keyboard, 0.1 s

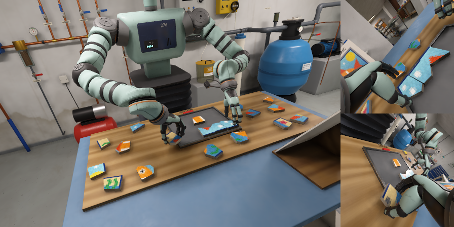R -28 370 502, -1 100 -1, 79 1 62, 42, tips 13 9 104, 18 63 105, 3 64 106. L 205 379 608, 0 100 -8, -18 8 98, 61, tips 13 -2 105, 18 -75 106, 3 -75 105. Base. Camera 434, -5 48 88, 99 10 0

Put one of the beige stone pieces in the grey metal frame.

R> d11 r1 w26 e4 x15 L> d13 r3 w9 i1 q3 x1
